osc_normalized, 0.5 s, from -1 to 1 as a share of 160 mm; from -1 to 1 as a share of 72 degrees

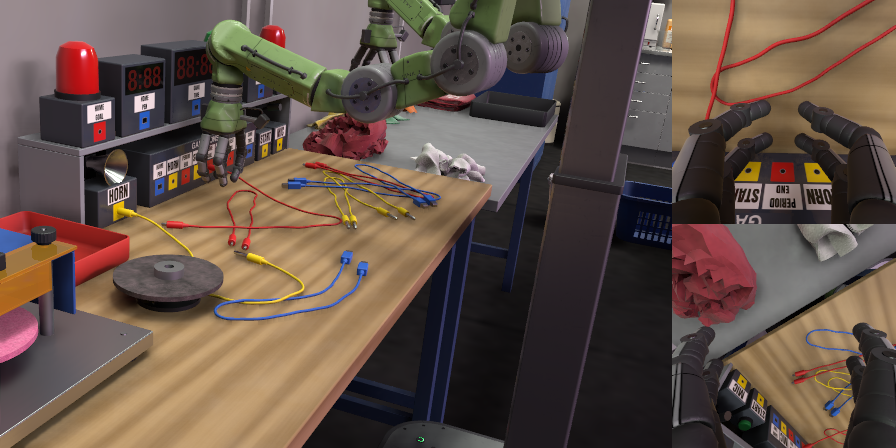R 442 -400 189, -1 0 -100, -87 50 0, 126, tips 18 -74 147, 18 74 147, -18 74 147, -18 -74 147. L 560 152 52, 3 0 -100, -1 100 0, 25, tips 18 21 146, 18 -21 147, -18 -19 147, -18 19 147. Base. Camera -148 1423 461, 32 -89 -32, -93 -37 9

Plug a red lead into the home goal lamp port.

[-0.002, 0.000, 0.001, 0.000, 0.000, 0.000, -1.00, 0.000, 0.000, 0.000, 0.000, 0.000, 0.000, 0.000, 0.000, 0.000, 0.000, 0.000, 0.000, -0.110, -0.003, 0.102, 0.000, 0.000, 0.000, 0.63, 0.000, 0.000, 0.000, 0.000, 0.007, 0.000, 0.000, 0.000, 0.000, 0.000, 0.000, 0.000, 0.000, 0.000, 0.000]
